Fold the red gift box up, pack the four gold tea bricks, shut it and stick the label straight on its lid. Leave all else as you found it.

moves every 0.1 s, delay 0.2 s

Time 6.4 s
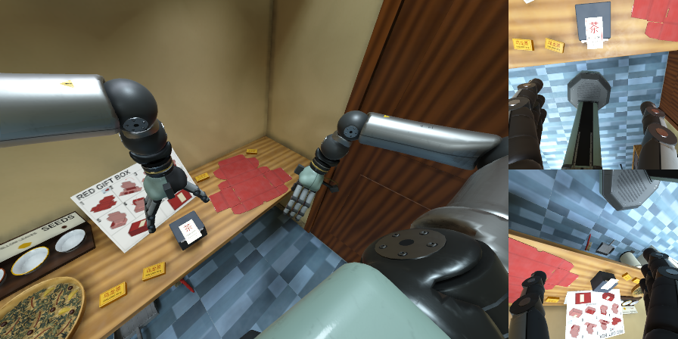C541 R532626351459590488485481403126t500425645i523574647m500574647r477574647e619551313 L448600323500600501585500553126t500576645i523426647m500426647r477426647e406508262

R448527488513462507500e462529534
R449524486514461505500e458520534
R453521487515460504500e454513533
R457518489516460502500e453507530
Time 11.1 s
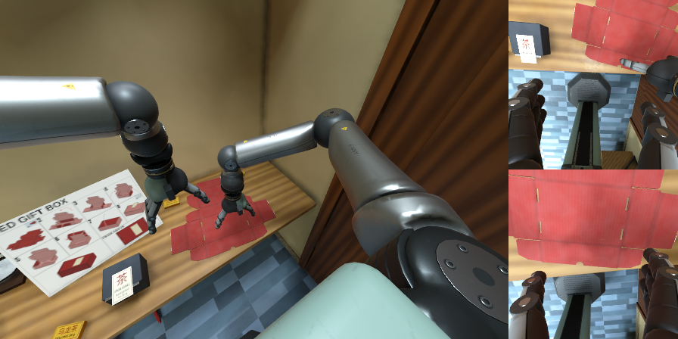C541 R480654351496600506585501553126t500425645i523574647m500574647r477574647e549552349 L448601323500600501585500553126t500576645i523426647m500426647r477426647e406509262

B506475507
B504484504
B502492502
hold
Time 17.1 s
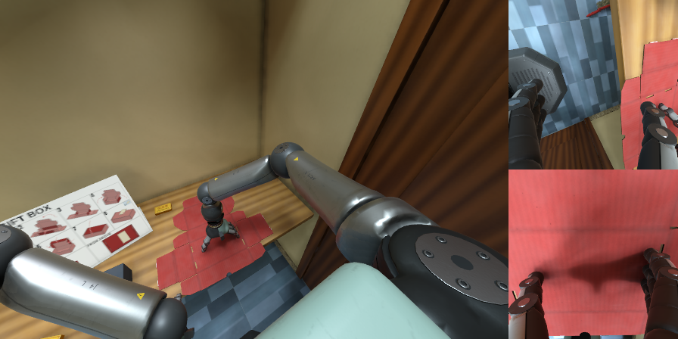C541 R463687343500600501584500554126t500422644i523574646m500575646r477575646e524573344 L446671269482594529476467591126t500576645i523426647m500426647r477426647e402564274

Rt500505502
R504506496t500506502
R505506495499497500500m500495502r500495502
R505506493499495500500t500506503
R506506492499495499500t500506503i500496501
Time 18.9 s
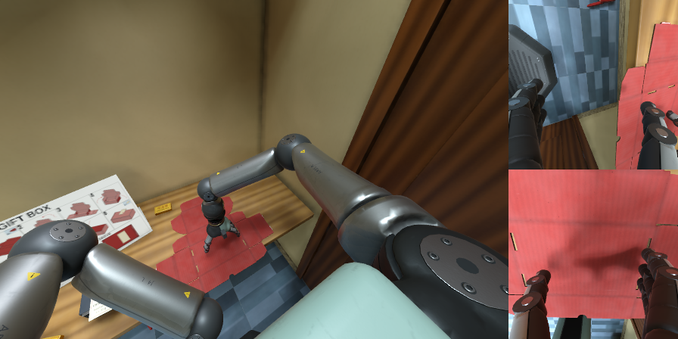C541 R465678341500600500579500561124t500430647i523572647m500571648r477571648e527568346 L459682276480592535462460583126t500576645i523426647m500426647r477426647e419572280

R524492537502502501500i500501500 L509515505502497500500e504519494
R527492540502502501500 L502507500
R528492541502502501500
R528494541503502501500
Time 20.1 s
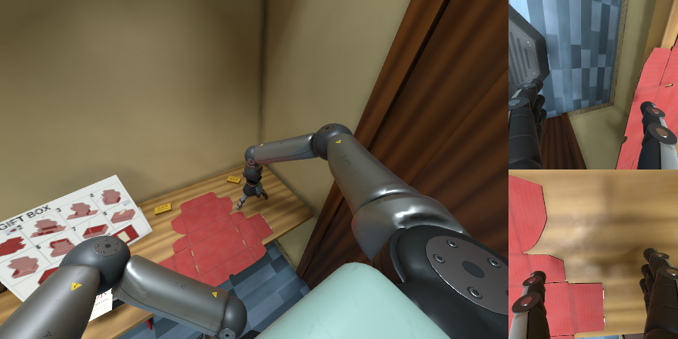C541 R499676395496599514585496552126t500424645i523574647m500574647r477574646e552563349 L467690281478590538455456578126t500576645i523426647m500426647r477426647e428584279

R515502521503501501500
R508501510502501500500
hold
hold
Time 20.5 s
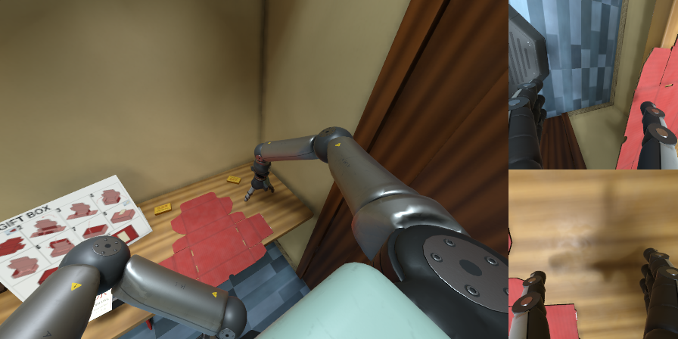C541 R506678406495598517586495551126t500424645i523574647m500574647r477574646e553564348 L467690281478590538455456578126t500576645i523426647m500426647r477426647e428584279

hold
hold
R500498499
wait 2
R499498498
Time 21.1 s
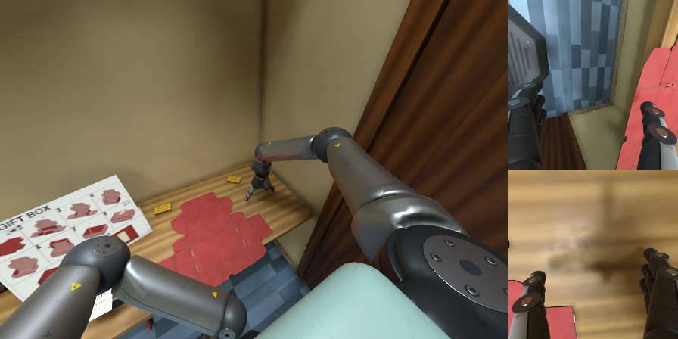C541 R505678406496598518586495551126t500424645i523574647m500574647r477574646e553564349 L467690281478590538455456578126t500576645i523426647m500426647r477426647e428584279

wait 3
Lt500502499i500498499m500498499r500498499
Lt500509495i500491496m500491496r500491496
Lt500518488i500481489m500481489r500481489
Lt500524483i500478487m500478487r500478487
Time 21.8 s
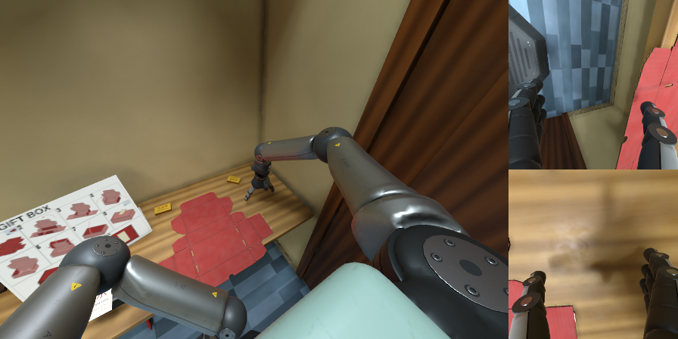C541 R505678406496598518586495551126t500424645i523574647m500574647r477574646e553564349 L467690281478590538455456578126t500576645i523425646m500425646r477425646e428584279

Lt500521483i500481486m500481486r500481486
Lt500513488i500487490m500487490r500487490
hold
hold
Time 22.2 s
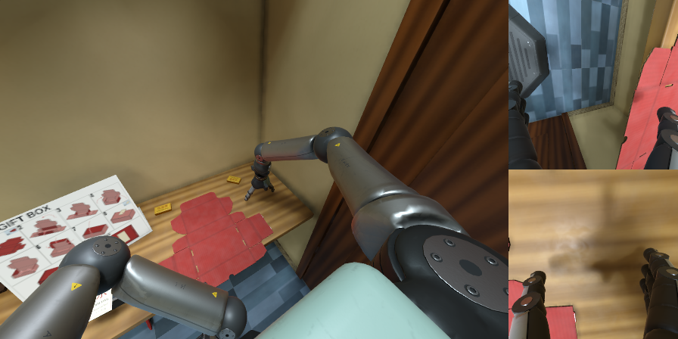C541 R505678406496598518586495551126t500424645i523574647m500574647r477574646e553564349 L467690281478590538455456578126t500598629i523402633m500402633r477402633e429584279

Li500499499m500499499r500499499
Rt500499499i500502499m500502499r500502499
Rt500492495i500509496m500510496r500509496
Rt500482487i500519489m500519489r500519489
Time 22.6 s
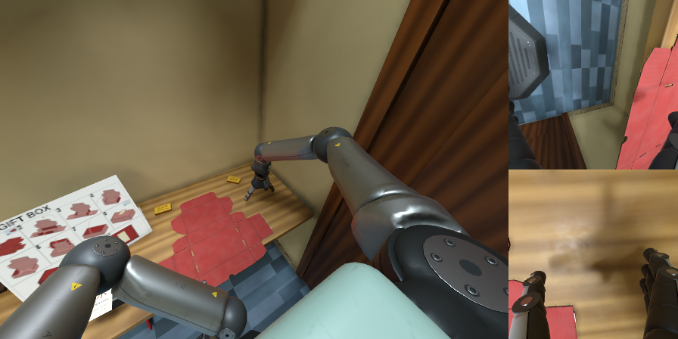C541 R505678406496598518586495551126t500424645i523574646m500574647r477574646e553564349 L467690281478590538455456578126t500602625i523398629m500398629r477398629e429584279

Rt500476483i500524485m500524485r500524485
Rt500479484i500520486m500520486r500520486
Rt500487488
Rr500506495
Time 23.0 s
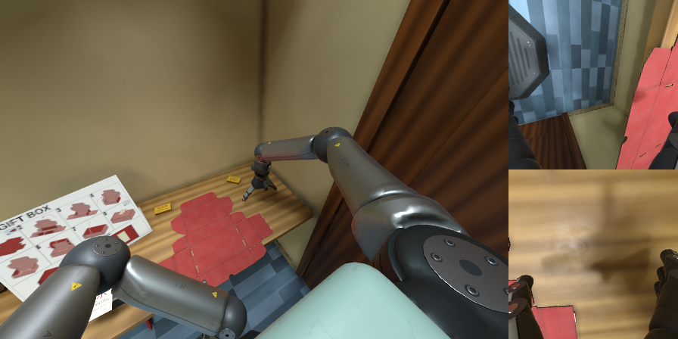C541 R505678406496598518586495551126t500404632i523597633m500597633r477597633e553564349 L467690281478590538455456578126t500602625i523398628m500398628r477398628e428584279

Rm500502498
Rt500498498i500501499
L501503499
L503509498
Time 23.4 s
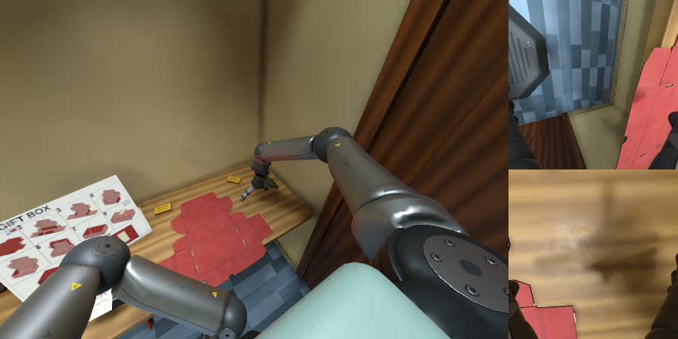C541 R505678406496598518586495551126t500399625i523602629m500602629r477602629e553564349 L467690281478590538455456578126t500602625i523398628m500398628r477398628e428584279

L503515498e498512495
L502520499e492519490
L500520499e488520488
L500517498e490517489
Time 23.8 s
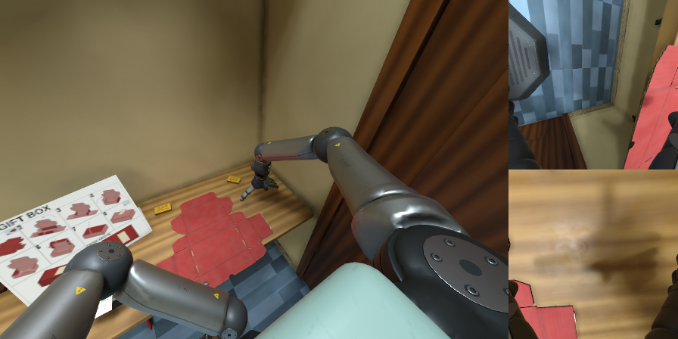C541 R505678406496598518586495551126t500398625i523602629m500602629r477602629e553564349 L468695281477590538455456578126t500602625i523398628m500398628r477398628e429587278

L500513498500500499500e492511492
L501510498e493509493
L501508498e494508493
L500507497e494507493
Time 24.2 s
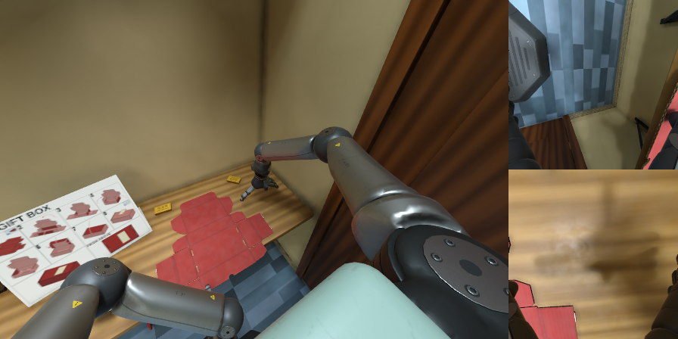C541 R505677406496598518586495551126t500398625i523602629m500602629r477602629e553564349 L468702281478590538455456578126t500602625i523398628m500398628r477398628e426595274

L500505497e495505495
hold
hold
hold
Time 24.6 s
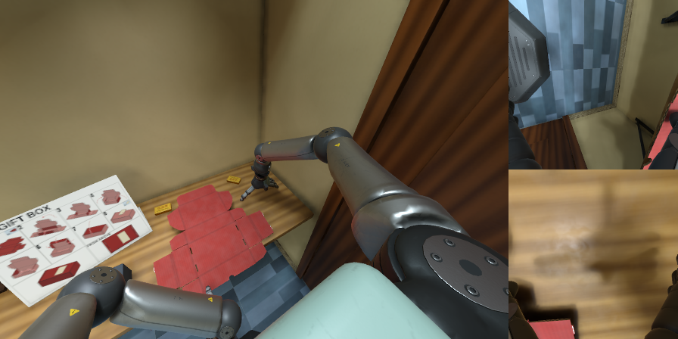C541 R505678406496598518586495551126t500398625i523602629m500602629r477602629e553564349 L468705281477589538455455577126t500603625i523398628m500398628r477398628e424599271

hold
hold
L500502498e496501498
L500503498e494503495
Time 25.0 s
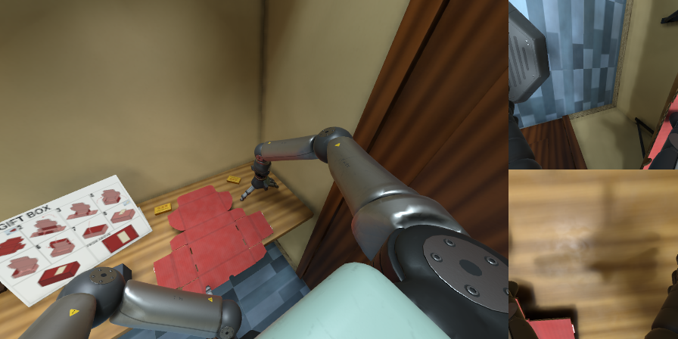C541 R505677406496598518586495551126t500398625i523602629m500602629r477602629e553564349 L468705281477589539455455577126t500603625i523398628m500398628r477398628e424599271

L500503498t500500501e493504494
L500502499e493503495
hold
hold
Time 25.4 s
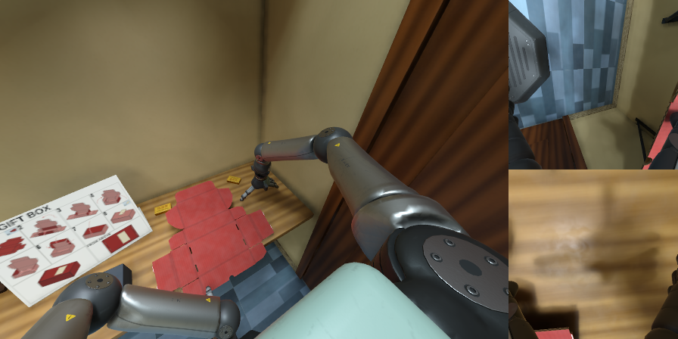C541 R505678406496598518586495551126t500398625i523602629m500602629r477602629e553564349 L468706280477589539455455577126t500604624i523398628m500398628r477398628e422602268

Lt500497502
R500499499
L499501499
R497501498504500502500 Le496500499
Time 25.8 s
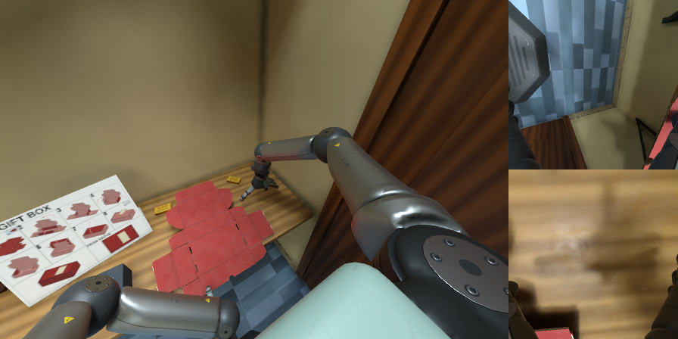C541 R505678406496598518586495551126t500398625i523602629m500602629r477602629e553565349 L468706281477589539455455577126t500603624i523398628m500398628r477398628e422602268

R494503497509499505500 L500502498t500498502
R490506496514499509500e523503497 Le495501497
R486508496518498512500
R481510495519496513500 Lt500497502
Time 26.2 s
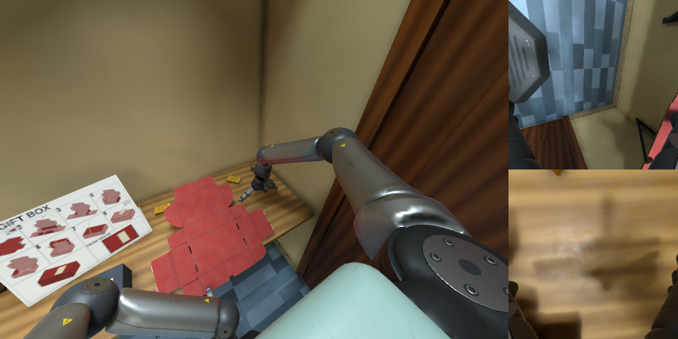C541 R503679406488595529586495551126t500398625i523602629m500602629r477602629e559565348 L469707280477589539455455577126t500603624i523398628m500398628r477398628e421603267

R478509495518494513500
R473506495515490512500
R469505494512486510500
R467504494510485509500 Lt500498502
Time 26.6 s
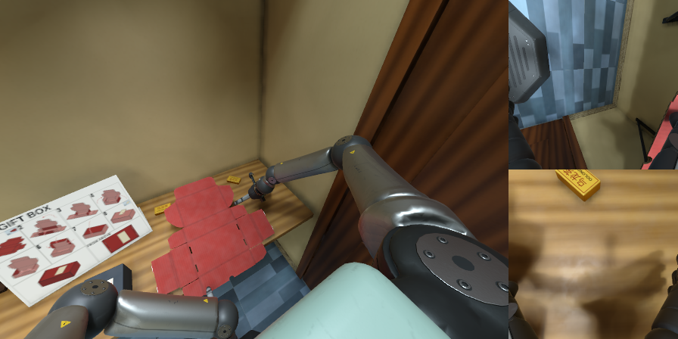C541 R492683404468581549582497558126t500398625i523602629m500602629r477602629e566571346 L468707280477589539455455577126t500602625i523398628m500398628r477398628e420603267

R467503494508485508500
R471501494507486507500 L500500499
R478500495505489505500
R488500497503494503500
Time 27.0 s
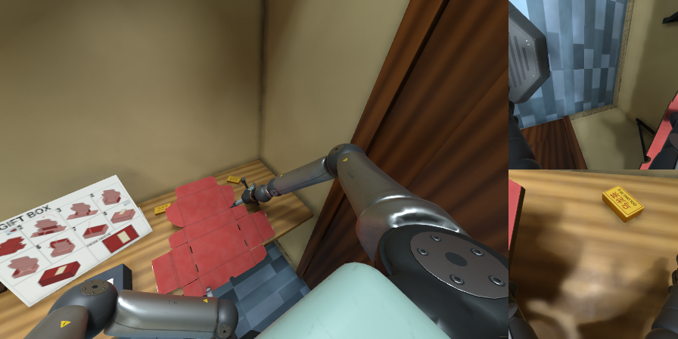C541 R480684403450571550569498572126t500398625i523602629m500602629r477602629e564575345 L468707280477589539455455577126t500603625i523398628m500398628r477398628e420603266

R496499498
hold
hold
hold
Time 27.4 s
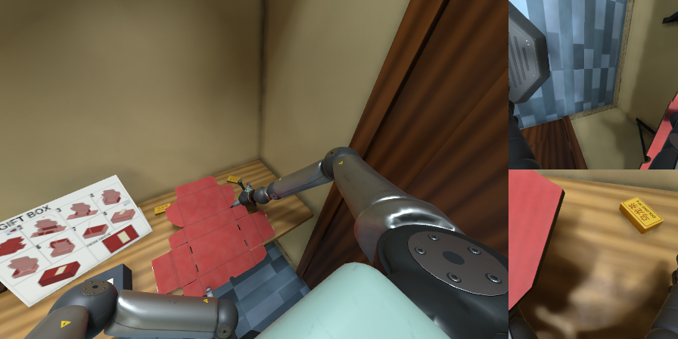C541 R476684402444567548564498577126t500398625i523602629m500602629r477602629e562578345 L468707280477589539455455577126t500603625i523398628m500398628r477398628e420603266

hold
R500500499
R499500499
hold
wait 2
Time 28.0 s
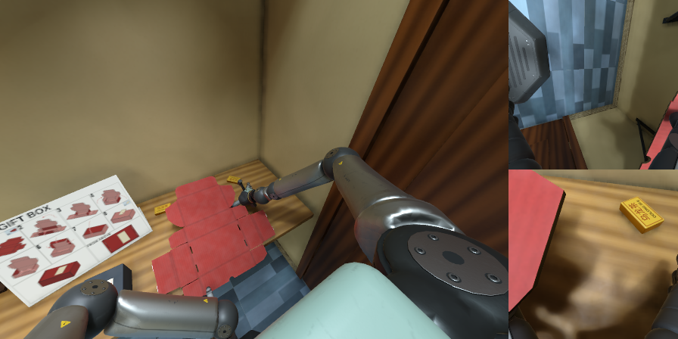C541 R475685402444567548564498577126t500398625i523602629m500602629r477602629e561578345 L468707280477589539455455577126t500603625i523398628m500398628r477398628e420603266

L499495499499501499500
L498490498499502499500
L497482501500502500500
L497475508500501500500
L502476526t500501500
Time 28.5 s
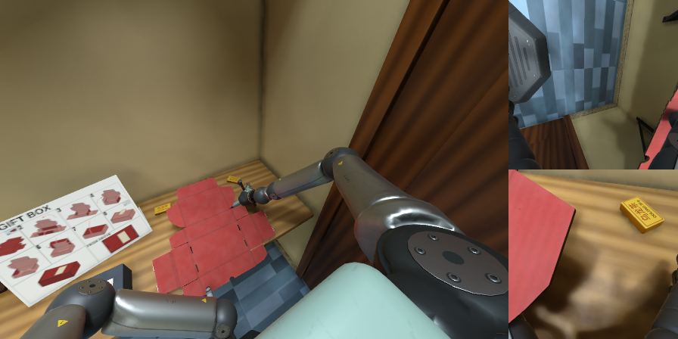C541 R475685402444567548564498577126t500398625i523602629m500602629r477602629e561578345 L468705280478590539456456578126t500602626i523398628m500398628r477398628e419602267

Rt500499500 L509482543t500501499
L518490551t500501499
L524497549t500501499
L525504540
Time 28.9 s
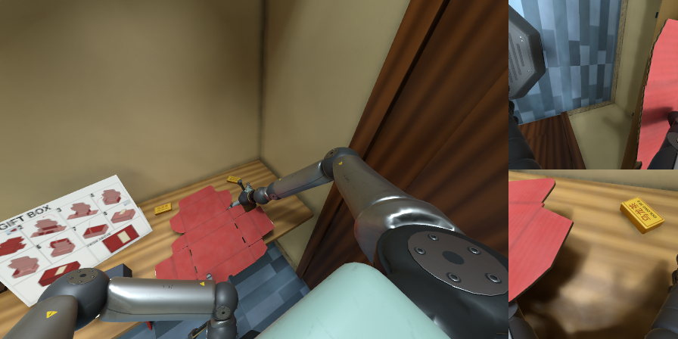C541 R476685402444567548564498577126t500398625i523602629m500602629r477602629e562578345 L469696291479590539456456578126t500602626i523398628m500398628r477398628e419596271

L523510531
L514514516e513511497
Rt500500499 L504516505e502513493
R500499498 L498517500e497514491
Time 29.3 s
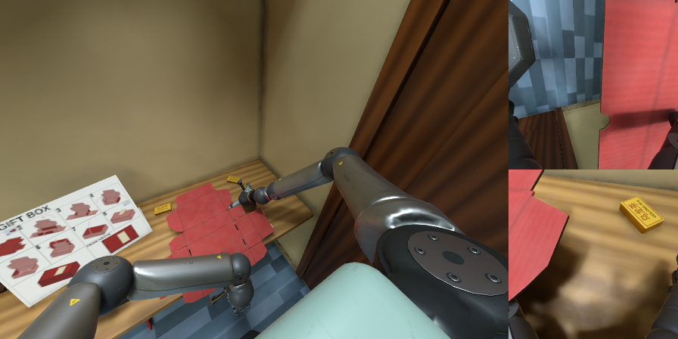C541 R475685401444567548564498577126t500397625i523602629m500602629r477602629e561578345 L479698310478590538457456579126t500602625i523398628m500398628r477398628e430595275

L498518499e497514491
R500499497 L498516498t500498501e497509493
R500498497t500497498 L498513497t500496502
hold
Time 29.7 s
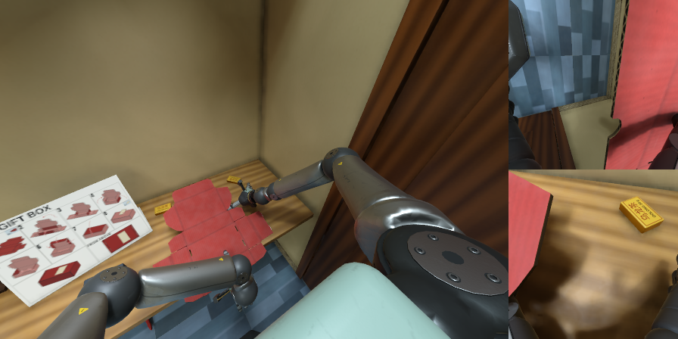C541 R476685402444567549564497577126t500399626i523602629m500602629r477602629e561578345 L480703313477588542457452577126t500605623i523398628m500398628r477398628e431601272

L499510495493501497500t500495503
Rt500498498
Lt500495503
Rt500498497
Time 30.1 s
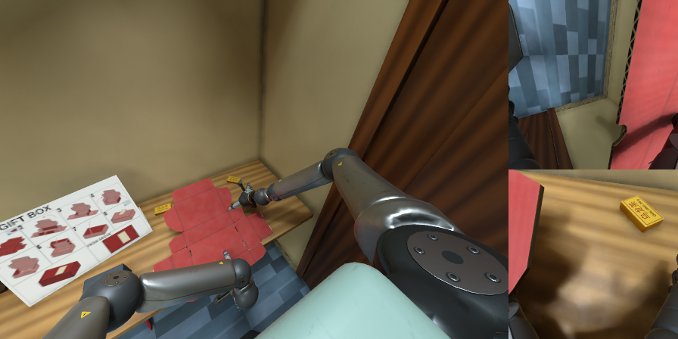C541 R476686401444567549564497577126t500398626i523602629m500602629r477602629e561578345 L480704313476586545457449575126t500604623i523398628m500398628r477398628e431603271

L501509494490499496500t500494503
Rt500497497 L502509494488498494500t500494504
L502509494487498494500
Rt500496496 L502511493488498495500t500494504
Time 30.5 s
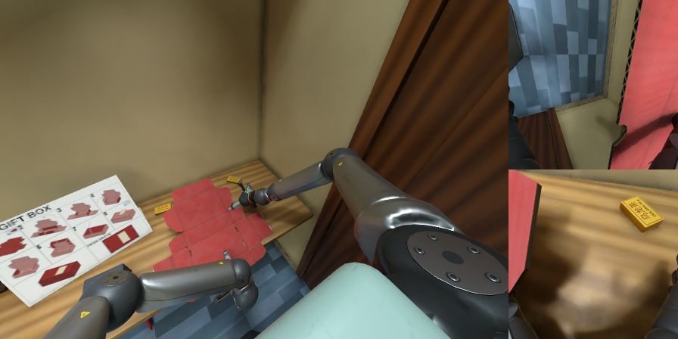C541 R476685401444567549564497577126t500399626i523602629m500602629r477602629e561578345 L480704313476587544456450575126t500604623i523398628m500398628r477398628e431603271

Rt500496496 L501512494489499495500t500493504
L500512494
Lt500492505
Rt500495495 Lt500492505
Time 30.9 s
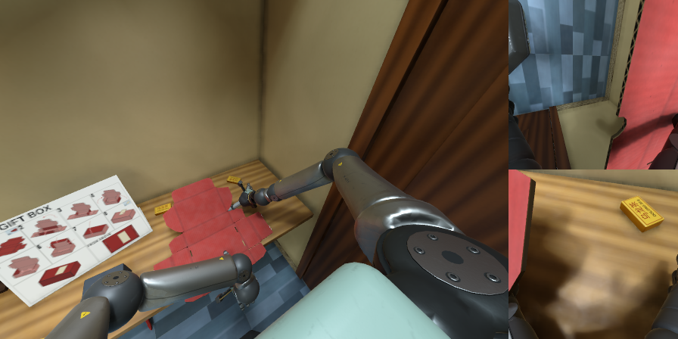C541 R476686401444567549563497577126t500399626i523602629m500602629r477602629e561579345 L481703313477589540452454575126t500604623i523398628m500398628r477398628e431603271

R499497499498501500500
R500496498495503497500 Lt500491505
R502495495490505493500
R503492492486507488500t500495494 Lt500491506
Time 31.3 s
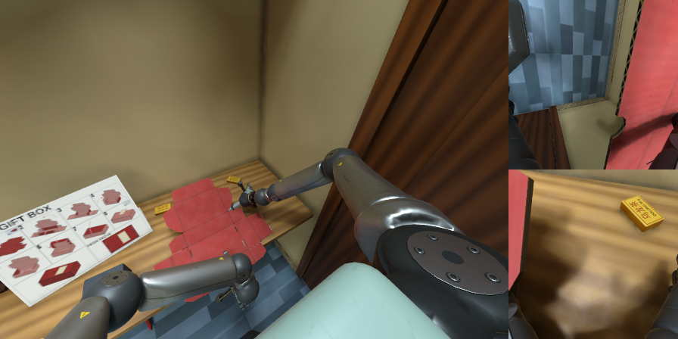C541 R476686401446569548564497577126t500399626i523602629m500602629r477602629e561578346 L481703313477589540452454575126t500604623i523398628m500398628r477398628e431603271

R504491489482509484500 Lt500491506
R504489487480510482500
R506489486479511481500t500493493 Lt500490506
R507488485478511481500
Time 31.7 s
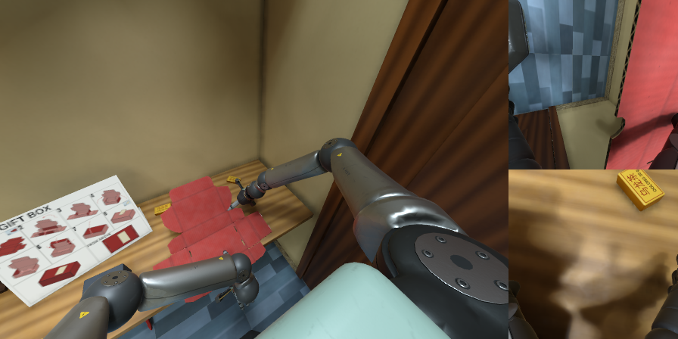C541 R479685397464585538570498571126t500400626i523602629m500602629r477602629e558572347 L481703314477589540452454574126t500604623i523398628m500398628r477398628e431603271

R508490484477511483500t500492492 Lt500489507
R508491484476511485500t500492492
R508492484476511486500
R506493486480509489500t500491491 Lt500488507
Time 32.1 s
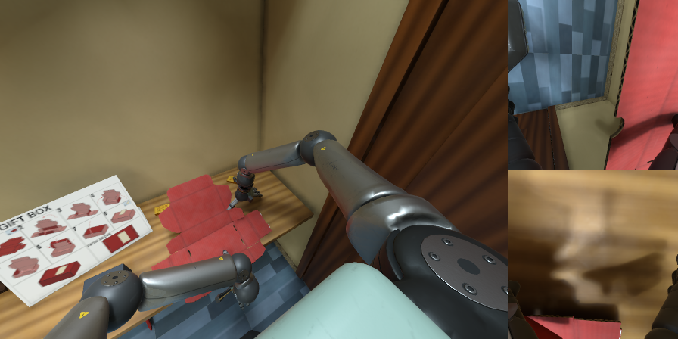C541 R485683390495599510580498560126t500399626i523602629m500602629r477602629e539567348 L481703314476588541452453574126t500605623i523398628m500398628r477398628e431603271

R504494488484506493500
R504499485484503500500t500491491 Lt500488508
R505503481482501505500
R505502479486499505500
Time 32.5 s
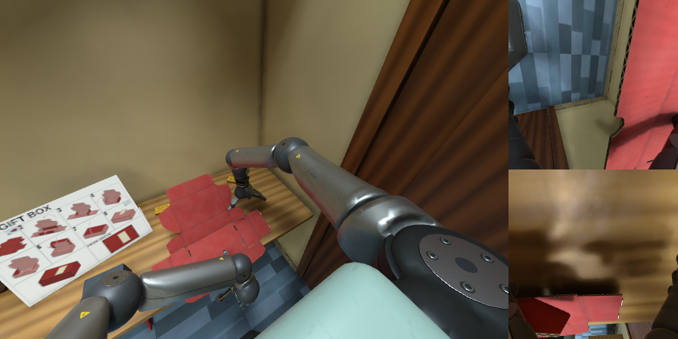C541 R489682385506599485585502553126t500398625i523602629m500602629r477602629e524572345 L481703314477588541452453574126t500604623i523398628m500398628r477398628e432603271

R504497480493499503500 Lt500487508
R503495480496499502500t500494493
R501497481 Lt500488508
R500498488499499500500
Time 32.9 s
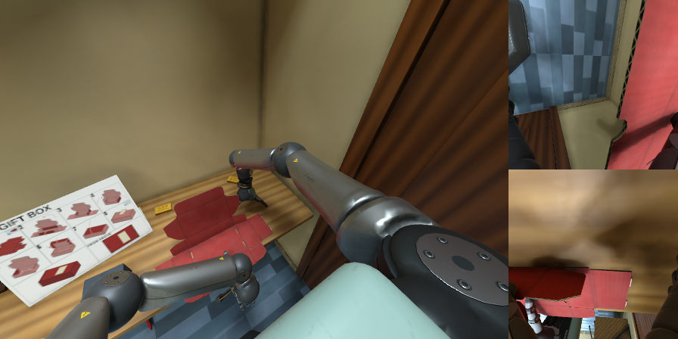C541 R490683378502596473585513552126t500397624i523602629m500602629r477602629e525573344 L482704313477589539452454575126t500603624i523398628m500398628r477398628e432603271

hold
R501500497
Lt500487508
R501500497
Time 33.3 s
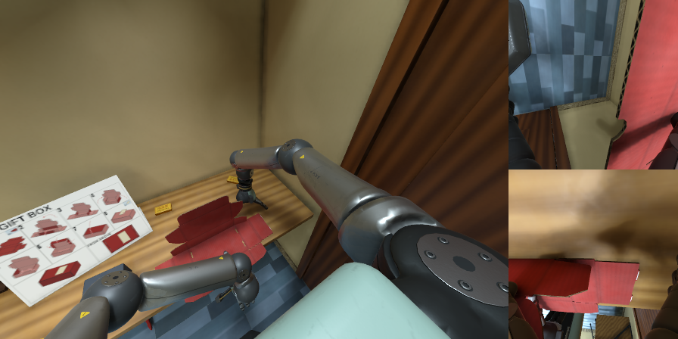C541 R490682375502596472585514551126t500397625i523602629m500602629r477602629e529572346 L481704313477589539452455575126t500603624i523398628m500398628r477398628e432603271

R500501491 L499512494493501497500
R499501485500499499500 L499514495494501498500
R498500479503499498500 L499515495495501499500t500487509
R496499476506499496500 L499515494495501499500
R496500474508499495500t500493493 L499514494
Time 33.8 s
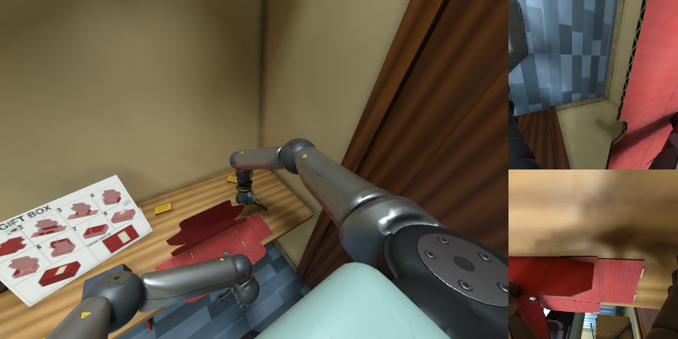C541 R489682372502596472585514551126t500397625i523602629m500602629r477602629e531571346 L481704314476588541453452574126t500603624i523398628m500398628r477398628e432603271

R497502476509499495500
R499506479509498496500
R500508485507498499500 Lt500486509
R501510490505498500500t500495494
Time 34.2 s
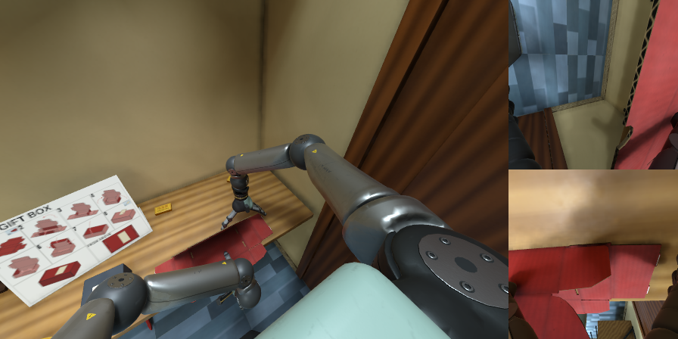C541 R487682364506598482586504551126t500397624i523602629m500602629r477602629e537569348 L481705314474586544454449572126t500603624i523398628m500398628r477398628e433604271

R503510493503499500500
R503509494 Lt500485510
hold
hold
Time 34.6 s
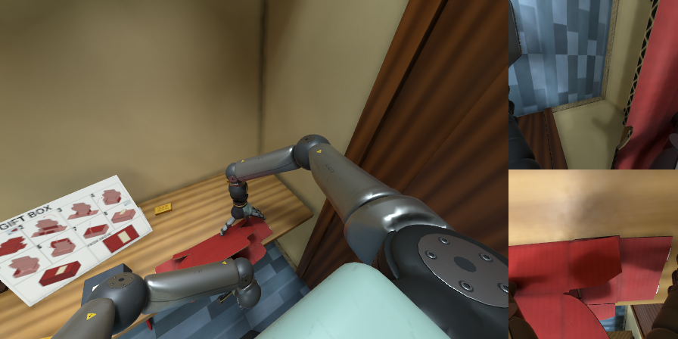C541 R487684360504599489586503551126t500397624i523602629m500602629r477602629e541570349 L481705314474586544454449572126t500603624i523398628m500398628r477398628e433604271

hold
Rt500495495
hold
Lt500484510
hold
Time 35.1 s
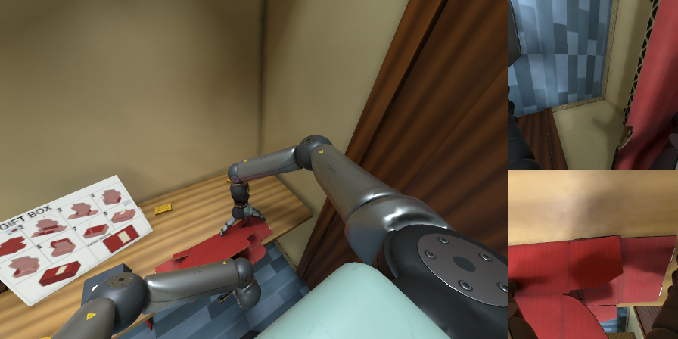C541 R487685360503599488586504551126t500397624i523602629m500602629r477602629e541570349 L481705314474586544454449572126t500603624i523398628m500398628r477398628e433604271

Lt500484511
Rt500496495
hold
Rt500496496
Lt500483511
Rt500496496
Rt500497496
hold
Rt500497496
Rt500497496
Lt500482512
hold
hold
Rt500497497
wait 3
Lt500481512
Rt500498497
hold
hold
Lt500481513
hold
Lt500480513
L499511495
hold
hold
Rt500498498
hold
hold
Lt500479513
hold
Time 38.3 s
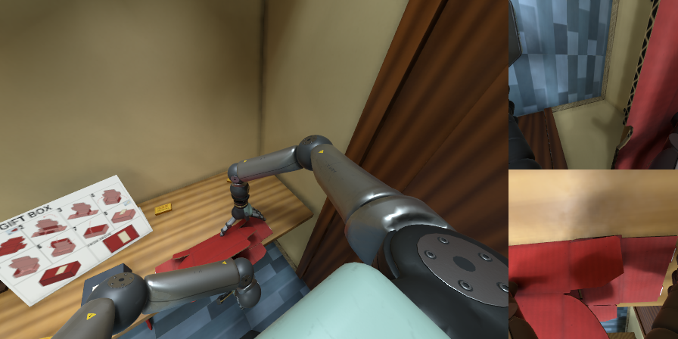C541 R486685360503599488586504551126t500397624i523602629m500602629r477602629e541570349 L481705314474586544454449572126t500604624i523398628m500398628r477398628e433604271

Lt500479514
hold
hold
hold
Lt500478514
hold
hold
Rt500499499
hold
hold
hold
Lt500477515
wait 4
Rt500501500
hold
hold
Lt500476515
Rt500499500
hold
hold
hold
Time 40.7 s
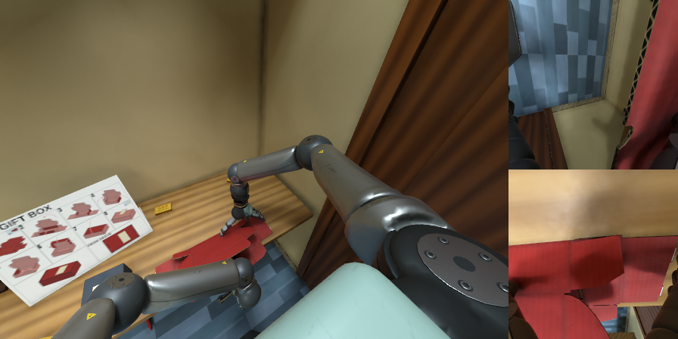C541 R487685360503599488586504551126t500397624i523602629m500602629r477602629e541570349 L481705314474586544454449572126t500604624i523398628m500398628r477398628e433604271

hold
Rt500501501
Lt500475516
hold
Rt500502501
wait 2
Rt500501501
hold
